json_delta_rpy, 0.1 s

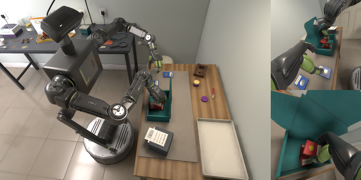R 507 44 893, -2 -2 -100, 94 -33 -1, 34, tips 15 13 124, 15 79 125, 6 45 63, -10 43 56, -22 42 51. L 422 265 959, -6 -41 -91, -73 64 -24, 76, tips 15 -1 125, 24 -92 126, 6 -92 125, -10 -40 66, -21 -39 60. Base. Camera 607 -579 1764, -24 60 -76, 96 27 -9

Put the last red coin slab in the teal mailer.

{"right": {"position": {"x": 0.5, "y": 0.1, "z": -1.5}, "grip": 0.20}}
